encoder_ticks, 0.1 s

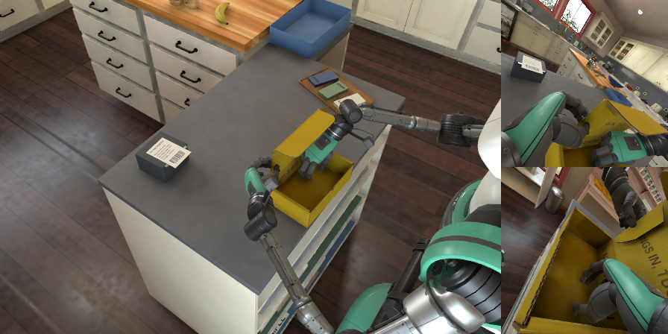R joints 40 34 -39 99 65 -72 -35, 493 -80 878, 8 -2 -100, 30 95 1, 41, tips 14 18 125, 23 73 125, 6 74 126, -10 40 66, -21 39 59. L joints 29 36 -25 98 94 -40 28, 547 66 1005, -6 -96 -28, -100 8 -3, 0, tips 15 -44 120, 23 -58 123, 5 -59 121, -10 -40 59, -21 -40 54. Torso joints 278. Base. Camera 158 704 1871, 39 -52 -76, -80 -59 0
2504,2431,1604,3175,2791,1231,1645,41,14,18,125,23,73,125,6,74,126,-10,40,66,-21,39,59,2376,2460,1763,3160,3115,1598,2365,0,15,-44,120,23,-58,123,5,-59,121,-10,-40,59,-21,-40,54,278,0,0,2048

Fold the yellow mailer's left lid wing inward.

2488,2426,1598,3145,2796,1250,1616,40,16,21,125,24,76,126,6,74,126,-10,40,66,-21,39,59,2393,2447,1751,3145,3109,1594,2367,0,19,-64,110,21,-47,120,5,-48,118,-10,-41,57,-21,-41,53,276,0,0,2048
